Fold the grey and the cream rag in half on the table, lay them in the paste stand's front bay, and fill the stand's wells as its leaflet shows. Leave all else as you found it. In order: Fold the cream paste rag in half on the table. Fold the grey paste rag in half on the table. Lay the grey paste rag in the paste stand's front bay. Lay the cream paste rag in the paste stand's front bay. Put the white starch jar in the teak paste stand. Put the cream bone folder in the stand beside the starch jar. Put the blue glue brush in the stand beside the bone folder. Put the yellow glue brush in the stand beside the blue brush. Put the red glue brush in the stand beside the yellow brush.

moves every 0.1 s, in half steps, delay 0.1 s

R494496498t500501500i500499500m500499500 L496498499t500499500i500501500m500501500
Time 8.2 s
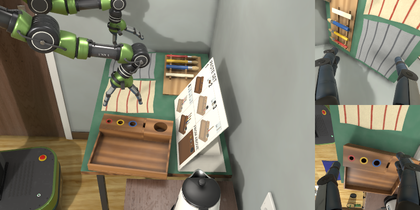C542 R472718494500600500598500518126t500425646i512574647m488574647e410631480 L471712601547588509414548484126t500575645i512426647m488426647e375649583

R493504502501504496500t500509500i500491500m500491500 L490500491498496499500t500491500i500509500m500509500
R493514509503512490500t500512500i500488500m500488500 L477502479498490501500t500488500i500512500m500512500
R493530517504524485500t500511500i500489500m500489500 L459506461495482503500t500489500i500511500m500511500
R494542523503534480500t500510499i500490499m500490499 L442508446493472502500t500489500i500511500m500511500
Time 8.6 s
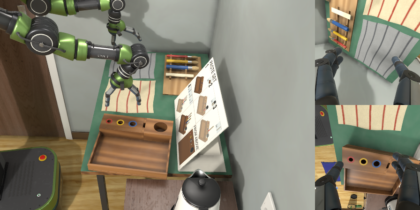C542 R472719495502600501599497515112t500435646i512564647m488564647e408633479 L470712599546588509414547481113t500566646i512436647m488436647e374650583

R491546526504540478500t500511500i500489500m500489500 L431510435491466502500t500489500i500511500m500511500
R484544529506544479500t500511500i500489500m500489500 L423510426489464503500t500489500i500511500m500511500
R479538529505546481500t500512500i500488500m500488500 L419512425489464503500t500489500i500511500m500511500
R473532528507548483500t500511500i500489500m500489500 L418512423487462503500t500489500i500511500m500511500
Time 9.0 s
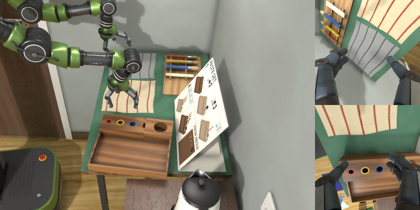C542 R472726498513599501599487496090t500445646i512553647m488553647e401643479 L461714591544589513418545466091t500555646i512447647m488447647e364658578

R470526527506548487500t500511500i500489500m500489500 L415512424487462503500t500489500i500511500m500511500
R465520528507550490500t500511500i500488500m500488500 L415510424487462503500t500489500i500512500m500512500
R461514527507550491500t500504500i500497500m500497500 L415510424488462505500t500500499i500501500m500501500
R459508526506550493500t500516497i500488498m500488498 L415508424488462505500t500489498i500508499m500508499
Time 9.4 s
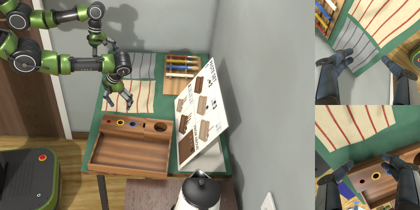C542 R467731503521598499592480465061t500460646i512539647m488539647e390653478 L446716577539591516428541444062t500541646i512461647m488461647e352665574

R456502525507550496500t500502500i500499500m500499500 L413508426486462504500t500496500i500504500m500504500
R454498524507550498500t500515497i500487498m500487498 L413508426486464504500t500495500i500505500m500505500
R452494524507550498500t500497501i500501501m500501501 L413508426486464504500t500490499i500509499m500509499
R452492524508550500500 L414506428486464504500t500477494i500518496m500518496
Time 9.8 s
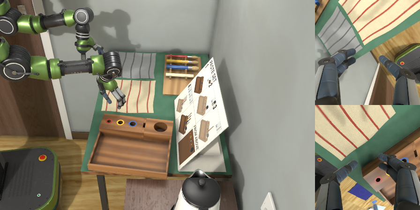C542 R461732507523597496580479443049t500467645i512533646m488533646e380660476 L433717566533593518439535429054t500536645i512465647m488465647e339670571

R450490521508550500500i500504501m500504501 L414506428486462504500t500501500i500499500m500499500
R450488521508550500500 L414506430486462504500i500495501m500495501
R448486521508550502500 L412506430486462504500i500490502m500490502
R448482521508550502500 L412506430484464504500
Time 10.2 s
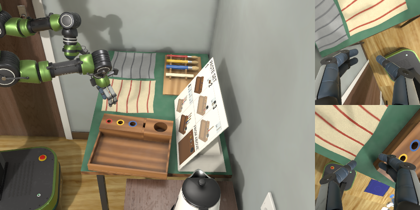C542 R453730511521598493558482420051t500465645i512534647m488534647e370665475 L418719553527595517457528414046t500532645i512469646m488469646e327673570

R447482518510550503500 L413504432484464506500
R447480518510550503500 L413504432484464506500
R447480518510550503500 L413504434484464506500
R447480518510550503500 L413504434484464506500
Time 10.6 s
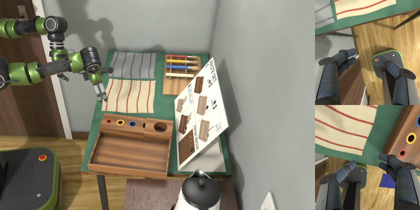C542 R445727514518598492533487406051t500465645i512534647m488534647e360669473 L404720542521597514475519405052t500535645i512466647m488466647e315674571

R448480516510550503500 L412504436484464506500
R448478516512550503500 L414504436484464506500
R448478516512550503500 L415502439483466508500
R448478515512548503500 L419502442481466507500
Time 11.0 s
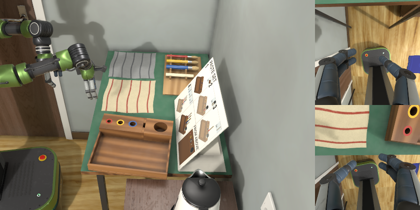C542 R436724517514599493505493400051t500465645i512534647m488534647e351672471 L390720531515598510495511401052t500535645i512466647m488466647e304673575

R453482514510544503500 L427502448484470506500
R462484510510536503500 L443502459486476504500
R473488507506524502500 L462500473
R484494504504514501500 L479500486496492501500
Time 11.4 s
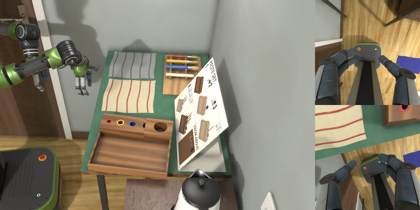C542 R430722519511599496484498401051t500465645i512534647m488534647e343673468 L380721524511599504510503401052t500535645i512466647m488466647e297672580

hold
hold
hold
hold
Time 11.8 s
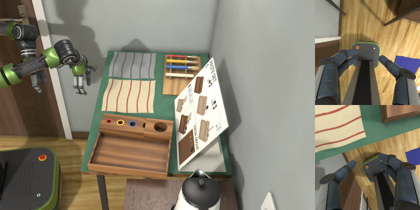C542 R428721520510599497478499403051t500465645i512534647m488534647e341673467 L377721522510599503513501401052t500535645i512466647m488466647e295672582

hold
hold
R496498499 L496498499
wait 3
R498498499 B501500500
B506501500
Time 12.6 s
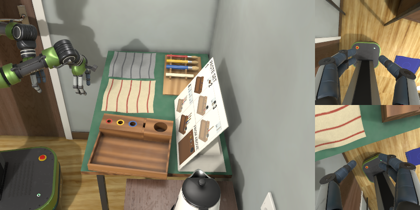C542 R428721520510599497478499403051t500465645i512534647m488534647e341673467 L377721522510599503513501401052t500535645i512466647m488466647e295672582

B514502500
B524503501
B533505501
B542506501
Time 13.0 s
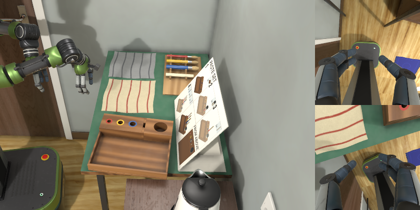C542 R431720521511599497478499403051t500465645i512534647m488534647e346673469 L380720523511599503513501401052t500535645i512466647m488466647e300672584

B548506501
B553507501
B556508501
B558508501
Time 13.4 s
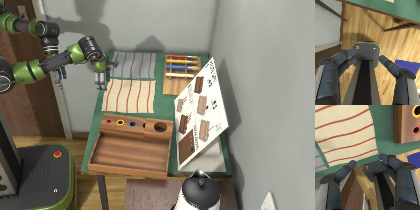C542 R453721528510599497478499402051t500465645i512534647m488534647e366673475 L402721531510599503514501401052t500535645i512466647m488466647e320672590

B558508501
B557508501
B554507501
B549506501
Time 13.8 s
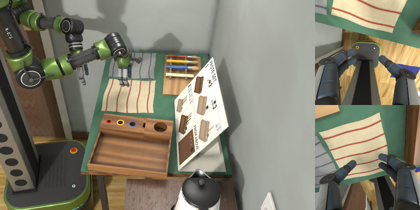C542 R477721537510599497478499402051t500465645i512534647m488534647e390673484 L426721539510599503514501401052t500535645i512466647m488466647e344672599

B543506501
B536505500
B527504500
B518502501
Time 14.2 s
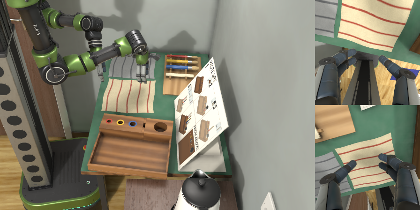C542 R494721543510599497479499402051t500465645i512534647m488534647e408674490 L443721545510599503514501401052t500535645i512466647m488466647e362672605

hold
hold
L495498496500500500500
hold
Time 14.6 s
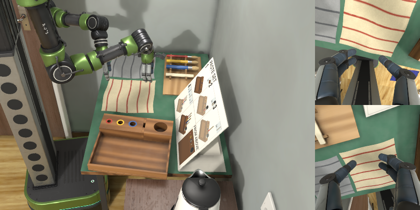C542 R500721545510599497479499402051t500465645i512534647m488534647e412674491 L449721547510599503514501401052t500535645i512466647m488466647e366672606

hold
hold
hold
hold
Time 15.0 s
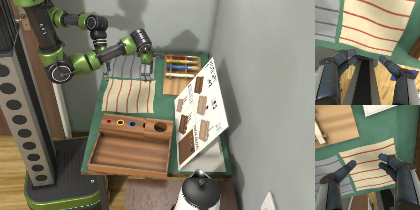C542 R499721545510599497479499402051t500465645i512534647m488534647e413673491 L449721547510599503514501401052t500535645i512466647m488466647e366672606

hold
hold
hold
hold
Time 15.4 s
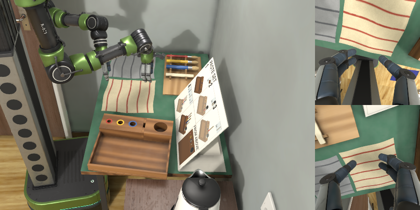C542 R499721545510599497479499402051t500465645i512534647m488534647e413673491 L449721547510599503514501401052t500535645i512466647m488466647e366672606

hold
R498502499 L498502499
R498514499e500514500 L498514499e500514500
R496530499e500532500 L496532499e500532500
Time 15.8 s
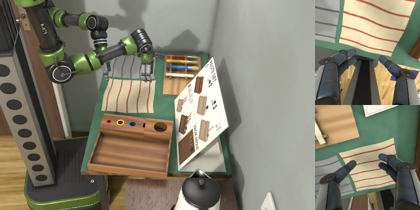C542 R500721545510599497479499402051t500465645i512534647m488534647e413673491 L449721547510599503514501401052t500535645i512466647m488466647e366672606

R496548499e500548500 L498550499e500548500
R498558499e500554500 L498560499e500554500
R500560500e500556500 L498560499e500556500
R500552500e502556501 L498550499e500556500
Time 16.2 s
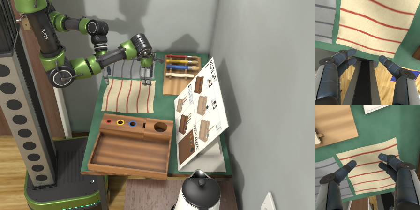C542 R499728545510599497479499402051t500465645i512534647m488534647e413680491 L449728547510599503514501401052t500535645i512466647m488466647e366678606

R498534499e500544500 L498532499e500544500
hold
hold
hold
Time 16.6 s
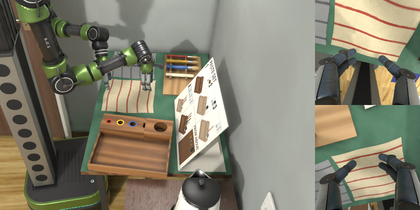C542 R499734545510599497479499402051t500465645i512534647m488534647e413687491 L449734547510599503514501401052t500535645i512466647m488466647e366685606

hold
R503522497502502507500 L498524499498502506500
R506544493503502513500 L500546500498502514500
R508562492503502518500 L501564498497502518500
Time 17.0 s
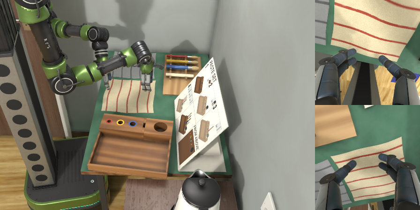C542 R499735545510599497479499402051t500465645i512534647m488534647e413687491 L449735547509600502514501401052t500535645i512466647m488466647e366686606

R508568492504502516500 L501568498498502516500
R505564495503502511500 L501564498
R501554496 L498554499
R496534499 L496536499499502502500
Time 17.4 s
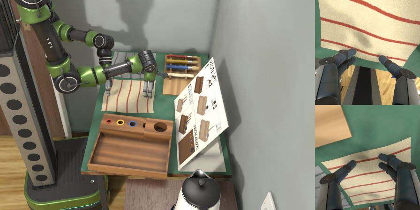C542 R501746544501600499477499403051t500465645i512534647m488534647e417687493 L449746547501600501513501401052t500535645i512466647m488466647e370686603

hold
hold
L498506501500500500500
Lt500500501
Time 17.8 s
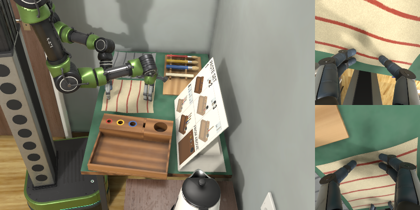C542 R501749544500600499477499403051t500465645i512534647m488534647e418687493 L449750546500600501512501401052t500535645i512466646m488466646e370686603

hold
Rt500505500i500495500m500495500 Lt500495500i500505500m500505500
Lt500495500
Rm500495500
Rt500500501i500495500m500495500 Lt500500501i500505500
Rt500499500m500495500 Lt500500501i500505500m500505500
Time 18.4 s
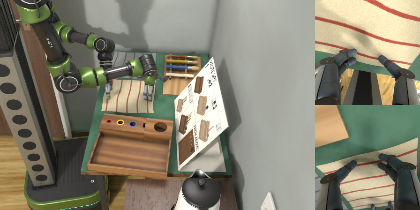C542 R501749544500600499477499403049t500466645i512534647m488531647e418687493 L449749546500600501512501401050t500534645i512468647m488466646e370686603

Ri500499500m500494500 Lt500500499i500505500m500501500
Rm500494500 Li500505500m500499500
Li500505500m500499500
Rm500498500 L498506499
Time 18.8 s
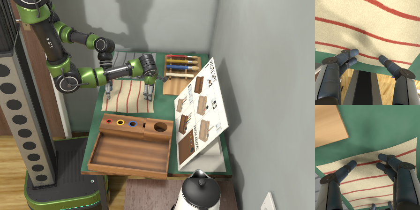C542 R501749544500600499477499403047t500466645i512532647m488528647e418687493 L449749546500600501512500401048t500535645i512472647m488468646e370686603

Rt500509499i500493499m500492498 Lt500500501i500501500m500500501
Rt500518496i500486497m500485496 Lt500491499i500507498m500507499
Rt500525492i500480495m500480493 Lt500482496i500514496m500514497
Rt500524492i500482495m500483494 Lt500475493i500519494m500519495
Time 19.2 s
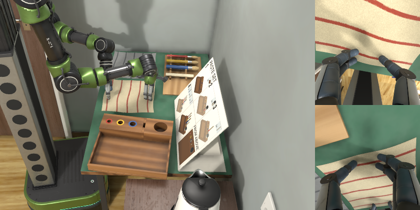C542 R501749544500600499477499403038t500470645i512528646m488522646e418687493 L449749546500600501512501401047t500535645i512472647m488468646e370687603

Rt500517494i500485496m500487496 Lt500478493i500516495m500520495
Rt500509498i500489498m500491499 Lt500485495i500513497m500518496
Rt500506500i500492499m500492500 Lt500491498i500510499m500513498
Rt500488508i500507505m500509506 Lt500493499i500508499m500509499
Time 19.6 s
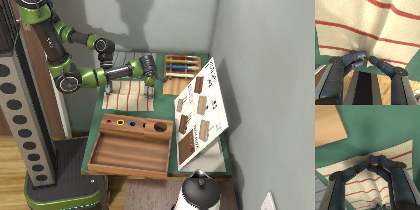C542 R501750544499600499477499403000t500494637i512510641m488505640e418687493 L449750546500600501512501401004t500510638i512491641m488486642e370687603

Rt500491508i500504505m500506506 Lt500494499i500508498m500508499
Rt500493506i500503504m500504504 Lt500493499i500509498m500507499
Rt500499502i500500502m500500502 Lt500492498i500510497m500507498
Rt500502501i500498501m500498501 Lt500491497i500511497m500508498
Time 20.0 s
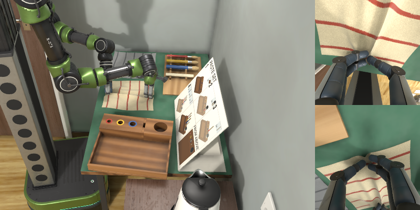C542 R501750544500600499477499403004t500488644i512511645m488507645e418687493 L449750546500600501512501401000t500507639i512494642m488493642e370686603

R498498499i500497501m500497501 L500498500t500490496i500512496m500509497
R496490499t500503501i500497501m500496501 L500492500
R496478501t500504500i500496500m500495500 L500480500t500489495i500513495m500510496
R498468501t500504500i500495500m500495500 L498468499
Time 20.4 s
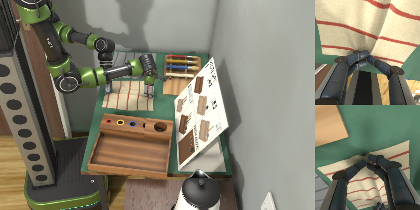C542 R500749544500600499477499403000t500490645i512509647m488504647e418687493 L449749547500600501512501401000t500507640i512496644m488494643e370687603

R498470499t500505500i500495500 L498472499t500488495
Ri500495500 Li500513494m500510496
Rt500505500i500494500
Rt500503499i500498499m500496498 Lt500487494
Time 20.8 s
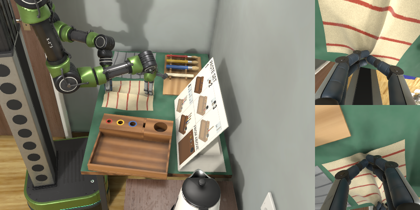C542 R500745544500600499477499403000t500493646i512504647m488502648e417687493 L449746546500600501512501401000t500507641i512496645m488494644e370686603

Rt500501499i500500499m500502499 Li500514493m500511495
Rt500501499
hold
R498498499t500508496i500494497m500495497 L498498499
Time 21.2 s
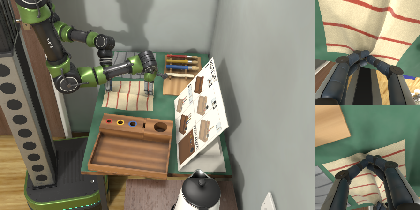C542 R500745544500600499477499403000t500494646i512504647m488504647e417687493 L449745546500600501512501401000t500506641i512496645m488494644e370686603

R496480505503500497500t500507497i500495498m500495498 L497480503505500497500
R497456512507498496500t500502499i500498499m500498499 L498456508507498496500
R497430520512496493500t500502500 L498428514514496494500
R497412526515496492500 L499410518519496493500
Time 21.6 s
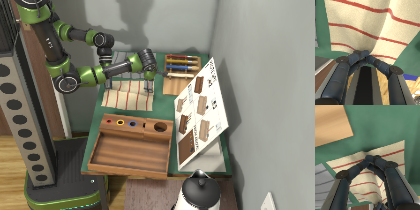C542 R500741545501600501478502403000t500495645i512504646m488504647e417687493 L449742547501600504512503401000t500506641i512496645m488494644e370686603

R496406536519496491500t500502499 L498404529523496492500
R497408547525496492500i500499500 L499404541527496491500
R497420562529496494500 L498418560531496492500
R499436577533498495500 L500434575535498495500
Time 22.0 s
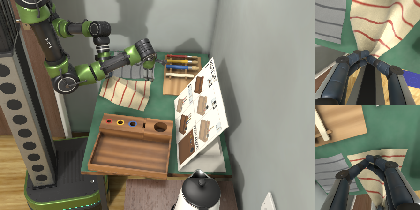C542 R500728550505599511480512403000t500495645i512504646m488504647e416687492 L449728552505599514515513402000t500506641i512496645m488494644e370686604

R499454579532500498500i500498499 L499452577534498499500
R498470568529500500500 L500468568529500500500
R499496535525500501500 L499496535525500501500
R499524498520498502500 L498524499520498502500
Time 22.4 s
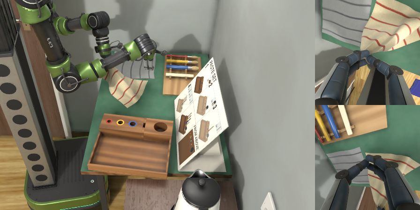C542 R500719563507595529481530406000t500495645i512504646m488504647e417687493 L449719565507594533516531406000t500506641i512496645m488494644e371687603

R498548462518498503500 L498548462518498503500
R499564437516498502500 L497562437515498504500
R499568423513498504500 L497568422512498503500
R498568416512498503500 L497568416507498504500
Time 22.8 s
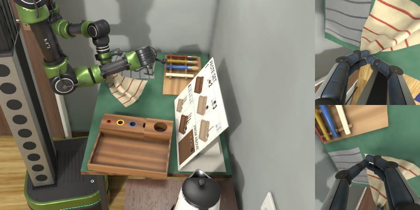C542 R500726558505592538482539410000t500495645i512504646m488504647e414687491 L449726559505590542516541410000t500506641i512496645m488494644e375687602

R497568414507498504500 L497568414505498504500
R497566414507498504500 L497566414503498503500t500487493
R497566414 L497566414503498503500
R497564414505500504500 L497564414503498503500
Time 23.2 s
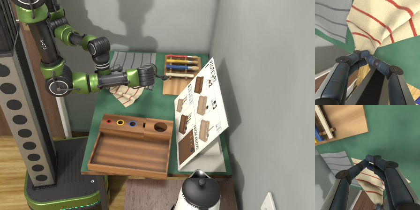C542 R500736546503590543482542411000t500495645i512504646m488504647e411687489 L449736547503589546517545412000t500506641i512496645m488494644e383688597

R496558424505500504500 L496558424503500503500
R497548437 L497546437501500502500m500511495
R498530456t500499500i500501500m500501500 L498528456t500491496i500509495m500507497
R497512472500498500500t500491500i500509500m500509500 L497512472t500503501i500497499m500497500
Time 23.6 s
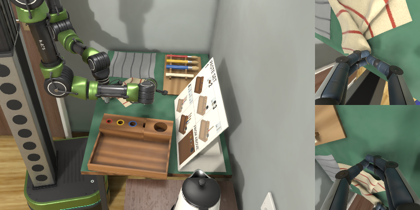C542 R500747532501589546481545413000t500495645i512504646m488504647e412687488 L449746534501588548516548414000t500506641i512496645m488494644e389687589

R496498484t500485500i500515500m500515500 L498500485t500513503i500486501m500488502
R497492489t500485500i500514500m500514500 L499494489t500515504i500484501m500486502
R498490491500500500500m500510500 L498492491500500500500t500514504i500486502m500487503
R498492491t500496500 L498490491t500506502i500493501m500494501
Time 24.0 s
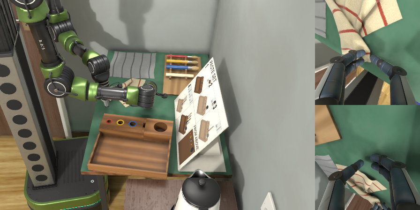C542 R500747529501589546482546413015t500483645i512515646m488515646e412687488 L449747531501588548516547413012t500515644i512487645m488486645e391687586

R498494493i500502500 L498492493
hold
hold
hold
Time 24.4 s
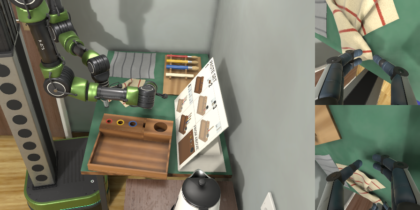C542 R500746528501589546482546413024t500479645i512520646m488520647e412687487 L449746529500588548516547413024t500521646i512480646m488480646e392687585

hold
hold
hold
R499498502
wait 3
R498484499494500500500t500493500i500507500m500507500 L498486499494494498500t500503500i500497500m500497500
R498470499487502501500t500486500i500514500m500514500 L497470497488490497500
R493460504482502499500 L498460499483486493500
R486458513477502500500 L498460501479484492500
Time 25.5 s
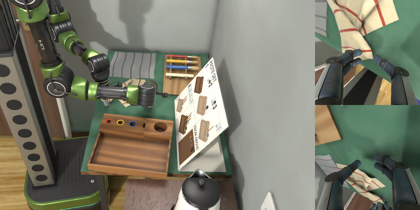C542 R500745528501590544481543412034t500473645i512525647m488525647e411687487 L449744529500589546518545413028t500523646i512478646m488478646e391687586

R472464532471502500500 L500468508474478491500
R459472551467502499500 L500476515470474489500
R449478565463504500500 L501482519466472488500
R445482572463504500500 L500484521464472488500
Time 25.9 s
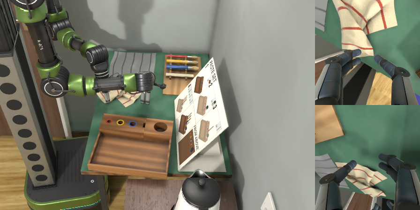C542 R497739531501595530480529406051t500465645i512534647m488534647e407688488 L449739529500594533530532410030t500524646i512477646m488477646e387688592

R445482572463504500500 L500486521464472488500
R446484568465502499500 L500486521466472488500
R455486556471502498500 L500488516472476490500
R465488542478502498500 L501490513479482492500
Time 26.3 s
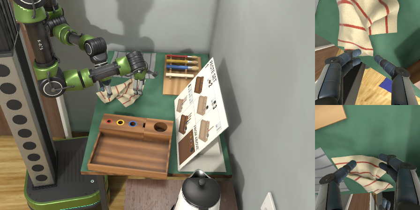C542 R488737542501600509478509403051t500465645i512534646m488534647e404688487 L449737532502599514546511412030t500524646i512477646m488477646e379688600

R480492526 L500494508487488494500
hold
R495498505
L498498499
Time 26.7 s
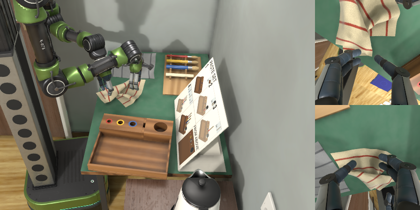C542 R484735547502600499478499403051t500465645i512534646m488534647e405688487 L450735534505600505553501416030t500524646i512477646m488477646e375687604

hold
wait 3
R497500497499500502500
hold
hold
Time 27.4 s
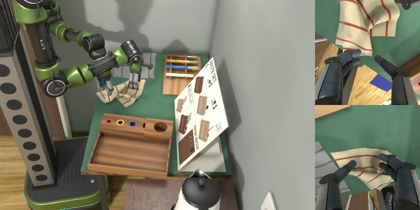C542 R484735548502600499478499403051t500465645i512534646m488534647e405688487 L450735534505600505554501416030t500524646i512477646m488477646e374687604

hold
R499522498499506502500t500503500i500497500m500497500 L502522499500506500500
R499544498501512502500t500505499i500496499m500496499 L507542498500510500500
R497560495501514504500t500503500i500497500m500497500 L509560498501512498500
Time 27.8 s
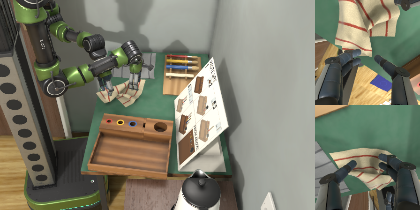C542 R484737547500600499476499403050t500466645i512533647m488533647e405688488 L450737534505600505552501415030t500524646i512477646m488477646e374687604

R497564497501512504500t500508499i500494499m500494499 L509564498501512498500
R499558498501508502500t500500501i500500501m500500501 L504560499
R498550499 L502550501
R498532499 L498534499
